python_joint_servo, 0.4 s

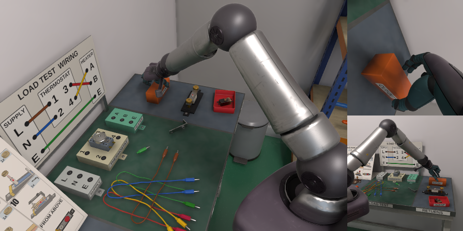R joints -3 55 -5 75 -18 2 -26, 772 -24 58, 32 -48 -82, 83 55 0, 69, tips 15 4 124, 24 87 125, 6 89 125, -10 40 66, -22 39 59. Torso joints 640. Camera -27 422 696, 62 -40 -67, -57 -82 -4
arm.servo_j([-0.053, 0.953, -0.083, 1.303, -0.307, 0.031, -0.457])
arm.gripper.move(0.069)
arm.move_thumb(0.015, 0.004, 0.124)
arm.move_index(0.024, 0.087, 0.125)
arm.move_middle(0.006, 0.089, 0.125)
arm.move_ring(-0.010, 0.040, 0.066)
arm.move_little(-0.022, 0.039, 0.059)
torso.move(0.640)

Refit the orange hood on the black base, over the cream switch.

arm.servo_j([-0.067, 0.997, -0.107, 1.298, -0.299, -0.008, -0.447])
arm.gripper.move(0.055)
arm.move_thumb(0.015, 0.010, 0.124)
arm.move_index(0.024, 0.078, 0.125)
arm.move_middle(0.006, 0.080, 0.125)
arm.move_ring(-0.010, 0.040, 0.065)
